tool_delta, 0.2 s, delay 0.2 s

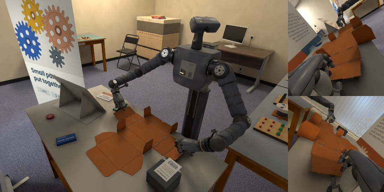R -139 731 1072, 18 95 -24, 37 -29 -88, 28, tips 19 18 106, 16 78 107, 7 44 74, -10 41 66, -21 39 60. L 236 731 680, -23 96 19, 87 29 -41, 28, tips 19 -17 106, 16 -78 108, 6 -44 75, -10 -40 66, -22 -39 59. Base. Camera 1559, 1 49 87, 100 -3 0

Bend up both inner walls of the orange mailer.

R522507511496502496501t498499500i500500500m500499501r500500500l500500500 L522492510505502504502t498501501i500499500m500500500r500500500l500500499 B500500500
